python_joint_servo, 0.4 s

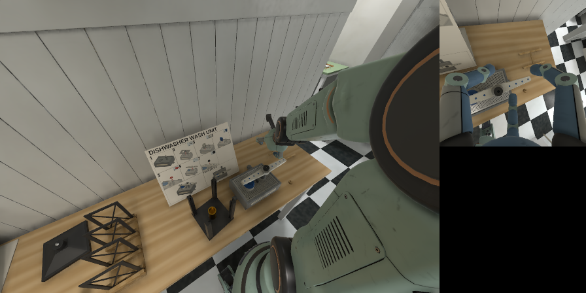R joints 37 -9 139 1 7 97, 327 -262 271, 45 -41 -79, -67 -74 -1, 69, tips 0 -43 147, 37 21 146, -37 22 147. Torso joints 290. Base. Camera 41 169 724, 61 -35 -71, -50 -86 0
arm.servo_j([0.642, -0.154, 2.431, 0.016, 0.117, 1.685])
arm.gripper.move(0.069)
arm.move_thumb(0.000, -0.043, 0.147)
arm.move_index(0.037, 0.021, 0.146)
arm.move_middle(-0.037, 0.022, 0.147)
torso.move(0.290)
base.move(0.000, 0.000, 0.000)

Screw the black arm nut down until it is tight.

arm.servo_j([0.644, -0.171, 2.478, -0.033, -0.016, 1.716])
arm.gripper.move(0.070)
arm.move_thumb(0.000, -0.043, 0.146)
